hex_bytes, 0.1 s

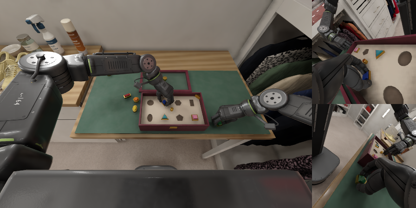R 288 494 215, -3 100 0, -100 -3 7, 23, tips 13 21 104, 20 56 105, 5 57 105, -8 33 52, -18 33 47. L 39 472 312, 2 100 -3, -87 3 49, 22, tips 13 -21 104, 20 -54 106, 6 -55 106, -8 -36 47, -18 -35 43. Base. Head 0 57. Camera 536, 0 84 54, 100 0 0

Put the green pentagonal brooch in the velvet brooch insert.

7F782376580180475DE638008008008008008008008008008017FF7F280A80D7F78028007F4800800800ABC7FF8127FF8087E38008007E67FF800800800800800800800800800800800
